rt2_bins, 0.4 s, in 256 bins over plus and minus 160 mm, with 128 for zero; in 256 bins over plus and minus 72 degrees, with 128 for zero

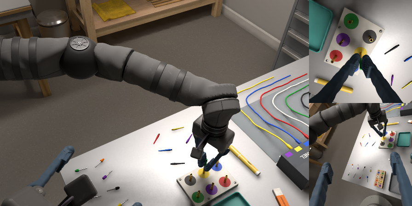R 419 -85 375, 44 69 -57, 66 -69 -31, 124. L 699 104 65, 0 0 -100, -58 81 0, 3. Camera 453 -341 798, 15 69 -71, 98 -21 0

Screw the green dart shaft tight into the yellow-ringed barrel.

0 128 128 128 128 128 128 0 128 128 128 128 128 137 217
